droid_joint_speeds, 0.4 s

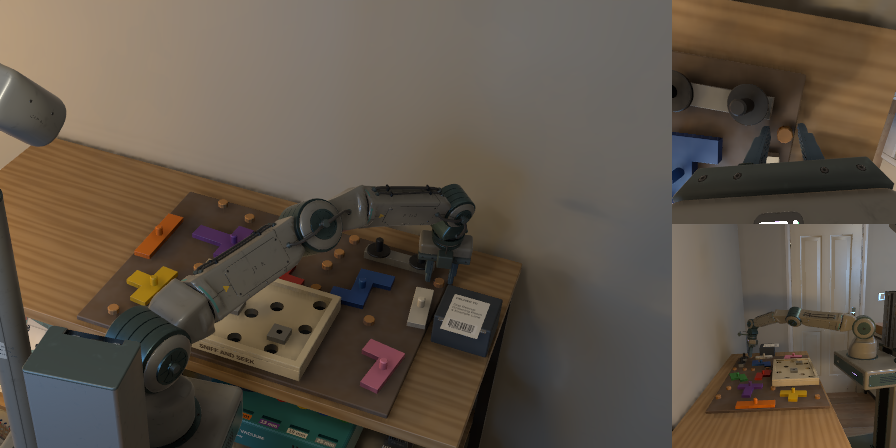R joints 27 78 -41 36 51 70 -59, 668 -431 34, 17 3 -98, 11 -99 -1, 38. Torso joints 539. Base. Camera -980 -472 1363, 79 14 -59, 21 -98 6

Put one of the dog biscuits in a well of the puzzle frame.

[-0.01, -0.02, 0.00, 0.03, 0.00, 0.00, -0.01, 0.83, 0.000, 0.000, 0.000, 0.000]
